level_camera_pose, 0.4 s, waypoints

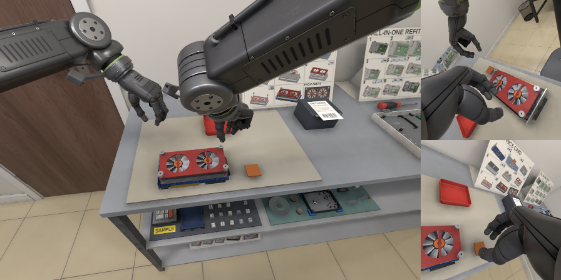R 39 289 312, 0 100 0, 59 0 81, 22, tips 13 22 105, 20 57 105, 5 57 105, -8 34 55, -18 33 50. L -149 289 366, 0 100 0, -97 0 24, 22, tips 13 -22 105, 20 -57 105, 5 -57 105, -8 -34 56, -18 -33 50. Base. Camera 479, 0 71 71, 100 0 0
R510572328500600500559500581022t500500500i500500500m500500500r500500500l500500500 L463572341500600500403500524022t500500500i500500500m500500500r500500500l500500500 B500500500

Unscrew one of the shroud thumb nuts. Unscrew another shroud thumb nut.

R510597328500600500559500581022 L463597341500600500403500524022r500500499
